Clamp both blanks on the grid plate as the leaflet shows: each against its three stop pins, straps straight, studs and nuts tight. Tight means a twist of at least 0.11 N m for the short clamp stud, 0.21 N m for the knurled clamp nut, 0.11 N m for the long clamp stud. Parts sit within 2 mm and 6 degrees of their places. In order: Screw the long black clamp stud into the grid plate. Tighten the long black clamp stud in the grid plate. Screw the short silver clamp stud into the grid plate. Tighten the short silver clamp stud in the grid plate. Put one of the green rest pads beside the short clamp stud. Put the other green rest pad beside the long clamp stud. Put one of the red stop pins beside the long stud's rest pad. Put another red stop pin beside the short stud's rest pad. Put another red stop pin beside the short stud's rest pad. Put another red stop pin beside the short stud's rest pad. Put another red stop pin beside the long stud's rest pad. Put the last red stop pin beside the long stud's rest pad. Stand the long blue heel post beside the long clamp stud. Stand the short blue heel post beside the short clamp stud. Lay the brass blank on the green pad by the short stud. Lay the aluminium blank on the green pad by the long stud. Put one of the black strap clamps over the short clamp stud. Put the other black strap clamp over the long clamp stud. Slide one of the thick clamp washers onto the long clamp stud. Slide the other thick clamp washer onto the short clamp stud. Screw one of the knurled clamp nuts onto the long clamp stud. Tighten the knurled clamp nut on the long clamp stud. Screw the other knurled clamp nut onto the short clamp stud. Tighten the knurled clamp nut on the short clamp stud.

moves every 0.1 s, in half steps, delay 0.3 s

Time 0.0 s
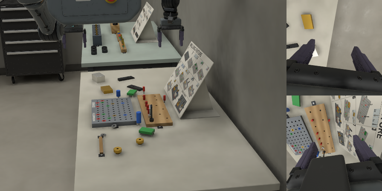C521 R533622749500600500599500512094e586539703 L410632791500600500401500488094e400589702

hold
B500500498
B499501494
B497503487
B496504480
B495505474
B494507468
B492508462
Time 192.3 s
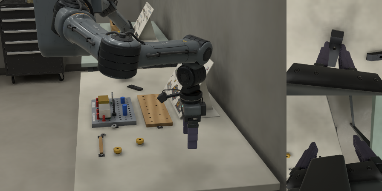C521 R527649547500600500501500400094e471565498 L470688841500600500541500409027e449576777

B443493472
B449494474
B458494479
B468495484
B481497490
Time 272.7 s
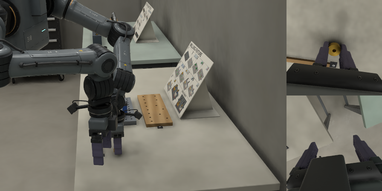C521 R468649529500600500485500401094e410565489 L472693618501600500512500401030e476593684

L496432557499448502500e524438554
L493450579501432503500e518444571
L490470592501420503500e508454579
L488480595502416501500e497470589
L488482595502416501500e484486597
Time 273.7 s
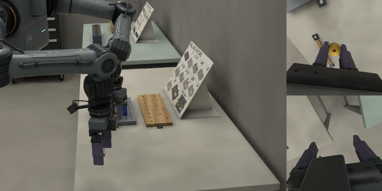C521 R468649529500600500485500401094e410566489 L468672656501600500596499472030e476576724

L489482593501416503500e437480593
L491482594500416500500e427478589
L491482594500416500500e420476582
L491480594500416500500e415470575
L489480593500416500500
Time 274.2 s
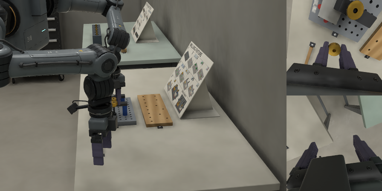C521 R468649529500600500485500401094e410566489 L466667683500600500586500551030e459571750

L489482593500416500500
L491482594502416501500
L491482594501418503500
L491482594500418500500
L491488594500416500500
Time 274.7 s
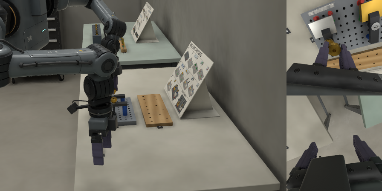C521 R468649529500600500485500401094e410565489 L463662709500600500521500598030e433563769

L491498590500420500500
L492522571500438500500
L494544549500458500500
L498550525500476500500
L501546510501490498500
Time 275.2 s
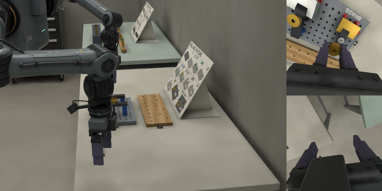C521 R468649529500600500485500401094e410565489 L460661733500600499450500586030e411557775

L501532503
L499518502
hold
L501502498
L501500498
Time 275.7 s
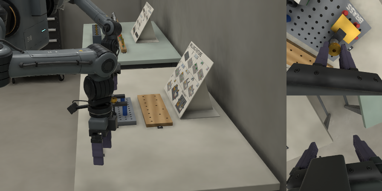C521 R468649529500600500485500401094e410565489 L460672737500600500440500580030e414558774

hold
hold
L500502500
L500508500
L500510500
L499510502
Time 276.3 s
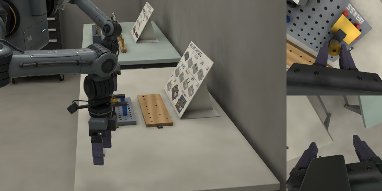C521 R468649529500600500485500401094e410565489 L460673736500600500440500580030e414558774

L497510501
L498510499
L500510500
L500508500
L500504500
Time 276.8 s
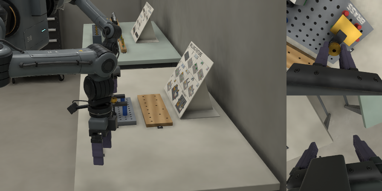C521 R468649529500600500485500401094e410565489 L460675736500600500440500580030e416559774

hold
hold
L500504500500548500500
L500504500500596500500
L500504500500612500500
L500504500500614500500
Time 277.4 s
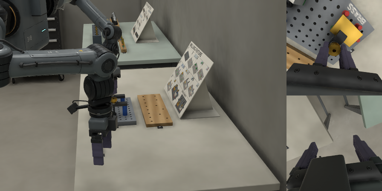C521 R468649529500600500485500401094e410565489 L460676737500600500453500588030e416559774

L500504500498616499500
L500504500498616499500
L500504500500614500500
L500504500500614500500
L500504500500614500500
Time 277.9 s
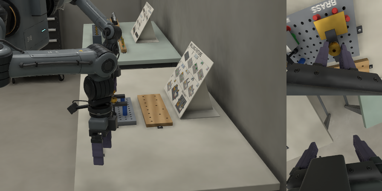C521 R468649529500600500485500401094e410565489 L460676737500600499564500577030e416559774

L500504500500614500500
L500504500500616500500
L500504500498616499500
L500504500498614499500
L500504500501614498500
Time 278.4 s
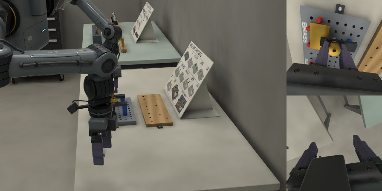C521 R468649529500600500485500401094e410565489 L460676737500600500598500479030e416559774

L500504500501616498500
L501504498500616500500
L501504498500614500500
L500504500498614499500
L500502500498614499500
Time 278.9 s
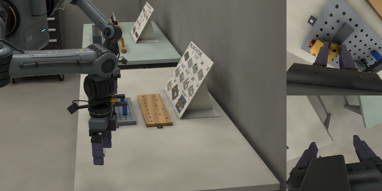C521 R468649529500600500485500401094e410565489 L460676737500600500537500407030e417559774

L500502500500614500500
L500502500500614500500
L500502500498616499500
L500502500498614499500
L500502500500614500500
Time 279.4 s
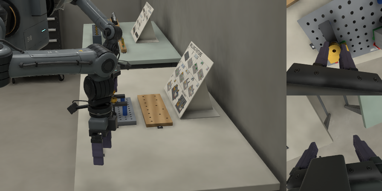C521 R468649529500600500485500401094e410565489 L460676736500600500435499424029e417559774

L500502500500614500500
L500502500498606499500
L500502500498566499500
L500502500500524500500
hold
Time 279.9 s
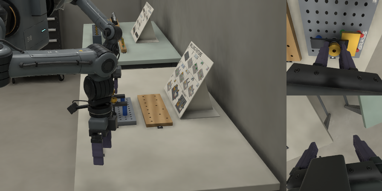C521 R468649529500600500485500401094e410565489 L460676736500600500403500525029e417559774

hold
L500500500
hold
hold
hold
L500500500500500500514
L500500500500500500513
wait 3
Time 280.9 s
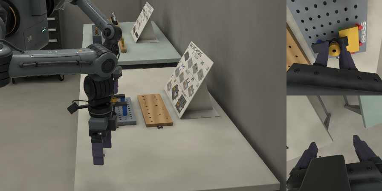C521 R468649529500600500485500401094e410565489 L460676736500600500405500530029e417559774

hold
L500500500500482500500
L500502500500438500500
L500502500500402500500
L501502503500390500500
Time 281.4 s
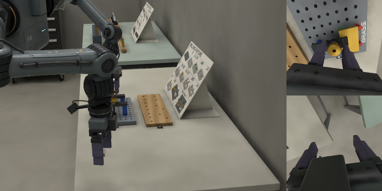C521 R468649529500600500485500401094e410565489 L460676736500600500403500524042e417559774

L501500503500388500500
L502498501500388500500
L501500498500388500500
L498500499500388500500
L500500500500388500500
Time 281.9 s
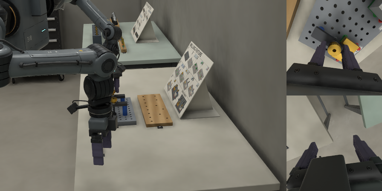C521 R468649529500600500485500401094e410565489 L460676737500600499428500431042e417559774

L502500501500388500500
L500500500500388500500
L498500499501388503500
L500500500501388503500
L503500499500388500500
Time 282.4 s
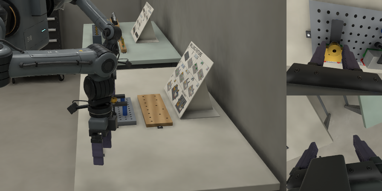C521 R468649529500600500485500401094e410565489 L460677737500600500537499407042e417559774

L500500500500388500500
L499500502500388500500
L500500500500388500500
L500500500500388500500
L500500500500388500500
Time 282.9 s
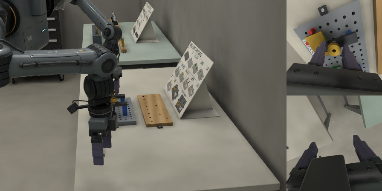C521 R468649529500600500485500401094e410565489 L460677737500600499599500488042e417559774

L500500500499388502500
L500500500499388502500
L500500500501390503500
L498500499502390501500
L500500500500388500500
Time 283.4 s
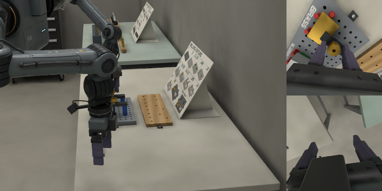C521 R468649529500600500485500401094e410565489 L460676737500600499558501582042e417559774

L500498500500386500500
L502498501500388500500
L501500498500406500460
L500502500500450500460
L500500500500486500460
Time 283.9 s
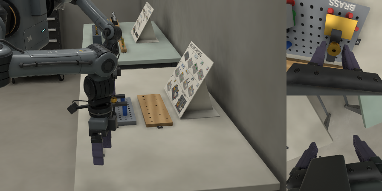C521 R468649529500600500485500401094e410565489 L460676737500600500465500594042e417559774

hold
L500500500500500500470
hold
L500500500500518500500
L500500500500562500500
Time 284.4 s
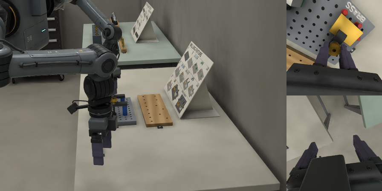C521 R468649529500600500485500401094e410565489 L460676737500600500445500584029e417559774

L500500500500598500500
L500500500500610500500
L500500500500612500500
L500500500500612500500
L500500500500612500500
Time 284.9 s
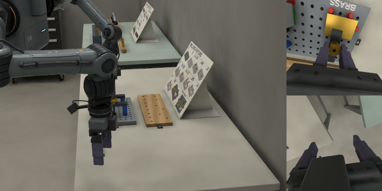C521 R468649529500600500485500401094e410565489 L460676737500600500517500599029e417559774

L500500500500612500500
L500500500500612500500
L500500500498612499500
L500500500498612499500
L500500500500612500500
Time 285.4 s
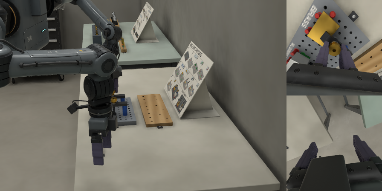C521 R468649529500600500485500401094e410565489 L460677737500600500591500542029e417559774

L500500500500612500500
L500500500498612499500
L500500500498612499500
L500500500500612500500
L500500500500612500500
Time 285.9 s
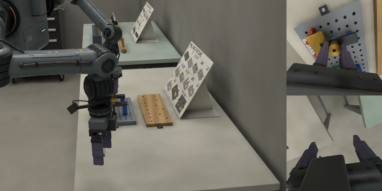C521 R468649529500600500485500401094e410565489 L460677737500600500574500432029e417559774

L500500500498612499500
L500500500498612499500
L500500500500612500500
L500500500500612500500
L500500500498612499500
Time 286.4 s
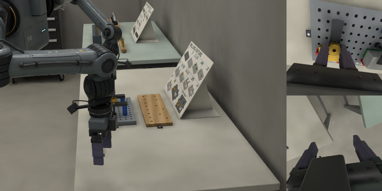C521 R468649529500600500485500401094e410565489 L460677737500600500475500403029e417559774

L500500500498612499500
L500500500500612500500
L500500500500612500500
L500500500500612500500
L500500500500596500500
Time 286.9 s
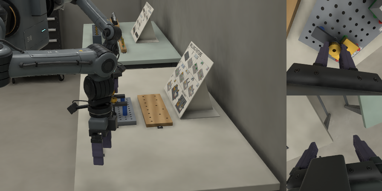C521 R468649529500600500485500401094e410565489 L460677737500600500406500465029e417559774

L500500500500552500500
hold
hold
L500500500500500500514
L500500500500500500513
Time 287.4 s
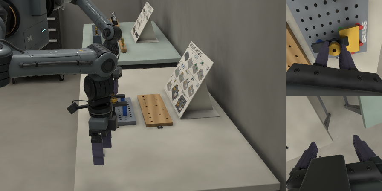C521 R468649529500600500485500401094e410565489 L460677737500600500405500530029e417559774

hold
hold
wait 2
L500500500500496500500
L500500500499460502500
L500500500499416502500
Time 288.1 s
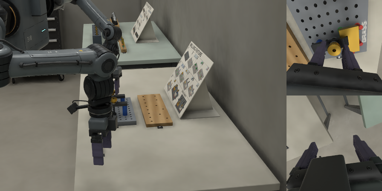C521 R468649529500600500485500401094e410565489 L460677737500600500404500530042e417559774

L500500500500394500500
L500500500500390500500
L500500500500388500500
L500500500500388500500
L500500500500388500500
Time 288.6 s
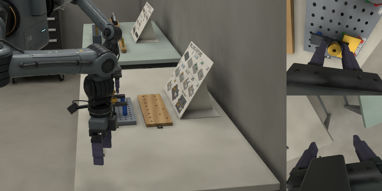C521 R468649529500600500485500401094e410565489 L460677737500600499415500448042e417559774

L500500500502388501500
L500500500502388501500
L500500500500388500500
L500500500500388500500
L500500500500388500500
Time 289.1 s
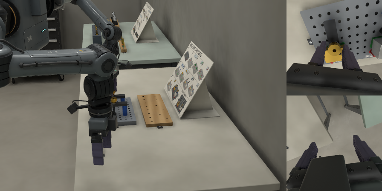C521 R468649529500600500485500401094e410565489 L460677737500600500495500400042e417559774

L500500500500388500500
L500498500500388500500
L500500500499388502500
L500500500499388502500
L500500500500388500500
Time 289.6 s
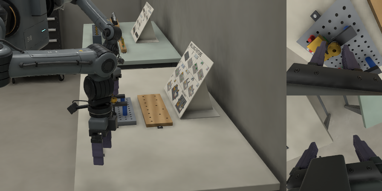C521 R468649529500600500485500401094e410565489 L460677737500600500585500448042e417558774

L500500500502390501500
L500500500502390501500
L500500500500388500500
L500500500500388500500
L500500500500388500500
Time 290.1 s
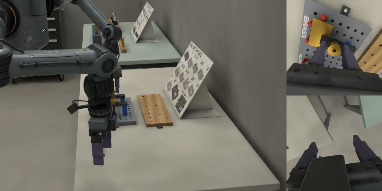C521 R468649529500600500485500401094e410565489 L460677737500600500587500550042e417559774

L500500500500388500500
L500500500499388502500
L500500500499388502500
L500500500500390500460
L500500500500426500460
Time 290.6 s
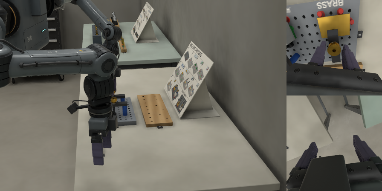C521 R468649529500600500485500401094e410565489 L460677737500600500497500600042e417559774

L500500500500472500460
hold
hold
L500500500500500500467
L500500500500504500500
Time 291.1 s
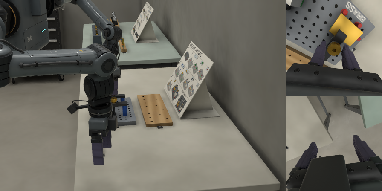C521 R468649529500600500485500401094e410565489 L460677737500600500445500584034e417558774

L500500500500540500500
L500500500500584500500
L500500500500606500500
L500500500500610500500
L500500500500612500500
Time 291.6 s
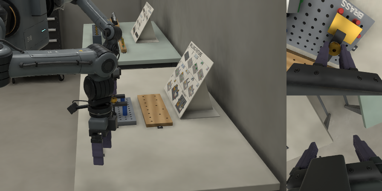C521 R468649529500600500485500401094e410565489 L460677737500600500485500599029e417559774

L500500500498612499500
L500500500498612499500
L500500500500612500500
L500500500500612500500
L500500500498612499500
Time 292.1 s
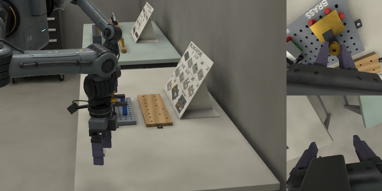C521 R468649529500600500485500401094e410565489 L460677737500600500579500561029e417559774

L500500500498612499500
L500500500500612500500
L500500500500612500500
L500500500498612499500
L500500500498612499500
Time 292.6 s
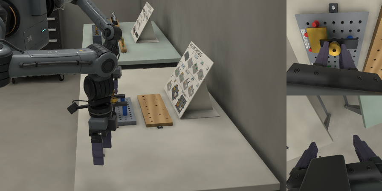C521 R468649529500600500485500401094e410565489 L460677737500600500595500469029e418559774

L500500500500612500500
L500500500498612499500
L500500500498612499500
L500500500500612500500
L500500500498612499500
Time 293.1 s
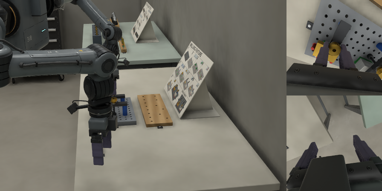C521 R468649529500600500485500401094e410565489 L460677737500600500518500402029e418558774

L500500500498614499500
L500500500500612500500
L500500500500612500500
L500500500500612500500
L500500500500612500500
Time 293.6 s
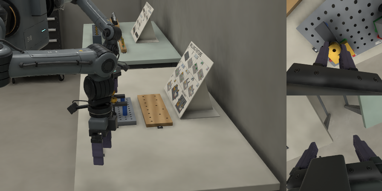C521 R468649529500600500485500401094e410565489 L460677737500600500416500446029e418558774

L500500500500608500500
L500500500500574500500
hold
L500500500500506500500
hold
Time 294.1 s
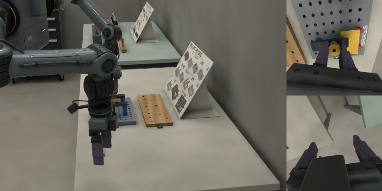C521 R468649529500600500485500401094e410565489 L460677737500600500404500527029e418558774

hold
L500500500500500500514
L500500500500500500513
hold
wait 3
L500500500500496500500
